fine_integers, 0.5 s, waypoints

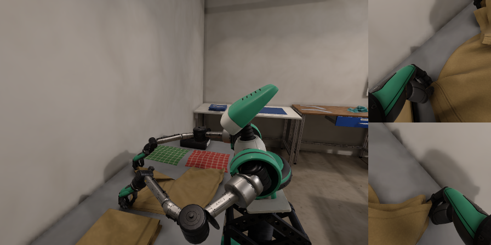R 750 -132 14, 0 1 -100, 99 17 0, 0, tips 15 47 121, 23 56 125, 4 56 124, -12 53 122, -27 55 109. L 652 179 14, 1 0 -100, -100 10 -1, 0, tips 16 -44 121, 20 -59 125, 4 -58 125, -13 -54 122, -28 -56 109. Base. Camera 214 884 681, 20 -94 -29, -98 -20 -1
74984,-13215,1395,-20212,-23953,-66,0,1508,4690,12084,2274,5628,12481,400,5616,12371,-1235,5301,12183,-2717,5516,10899,65241,17905,1403,-21072,23219,-37,0,1571,-4375,12122,1994,-5912,12470,418,-5799,12496,-1254,-5363,12165,-2787,-5588,10908,0,0,0

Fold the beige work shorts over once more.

75538,-16052,1759,-20696,-23630,-148,0,1901,6888,10872,1963,4047,11779,400,4916,12069,-1235,5337,12181,-2705,5511,10900,65286,18061,1486,-21102,23220,69,0,1871,-6775,10922,1952,-4104,11807,465,-4847,12072,-1254,-5262,12164,-2787,-5488,10908,5,4,0
